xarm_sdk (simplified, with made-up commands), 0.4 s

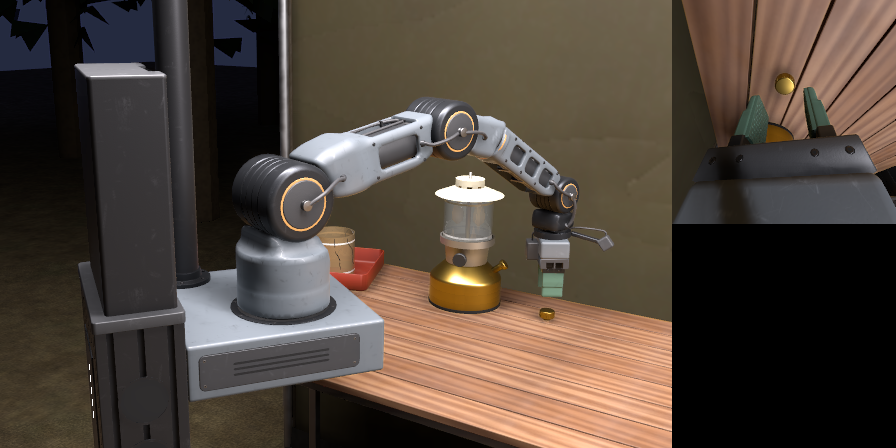R 657 152 71, 4 -1 -100, -47 -88 -1, 46. Base. Camera -268 -1052 588, 35 90 -26, 93 -36 1
arm.set_servo_cartesian([657.4, 151.8, 70.7, -179.4, -2.0, -28.3])
arm.set_gripper_position(415)
base.move(0.0, 0.0, 0.0)

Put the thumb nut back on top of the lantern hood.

arm.set_servo_cartesian([656.9, 152.2, 47.4, -180.3, 0.4, -30.2])
